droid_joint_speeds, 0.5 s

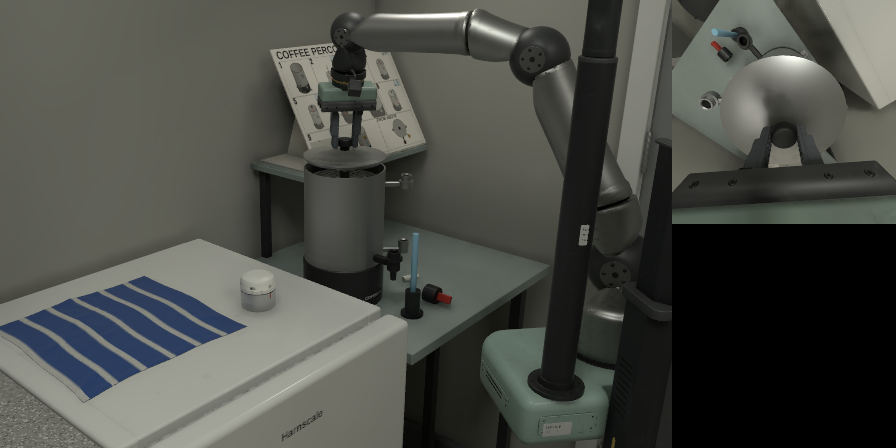R joints -50 22 2 71 -9 81 49, 415 424 345, 18 1 -98, -7 100 0, 31. Torso joints 395. Base. Camera -1017 660 686, 93 -14 -34, -15 -99 1

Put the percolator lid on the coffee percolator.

[0.01, 0.00, 0.00, 0.09, 0.02, -0.08, -0.02, 1.00, 0.000, 0.000, 0.000, 0.000]
